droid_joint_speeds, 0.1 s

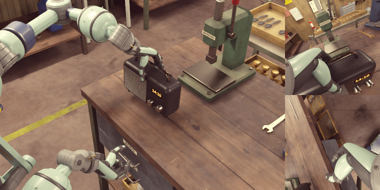R joints 52 11 -73 102 -148 60 -6, 506 194 891, 25 95 -17, 38 -26 -89, 26, tips 15 18 124, 16 75 125, 6 43 74, -10 40 66. L joints -45 90 48 116 53 -80 95, 485 530 989, 19 -10 -98, -47 -88 -1, 84, tips 15 0 124, 21 -102 125, 3 -95 126, -13 -96 122. Torso joints 378. Camera 806 -470 1775, -26 72 -65, 94 34 0

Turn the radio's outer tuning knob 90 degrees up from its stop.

[-0.16, -0.29, 0.04, -0.41, -0.23, -0.26, 0.15, 0.73, 0.000, 0.000, 0.000, 0.000, 0.000, 0.000, 0.000, 0.000, 0.000, 0.000, 0.000, 0.000, -0.04, 0.48, -0.11, 0.31, 0.13, -0.07, 0.63, 0.28, 0.000, 0.000, 0.000, 0.000, 0.000, 0.000, 0.000, 0.000, 0.000, 0.000, 0.000, 0.000, 0.000]
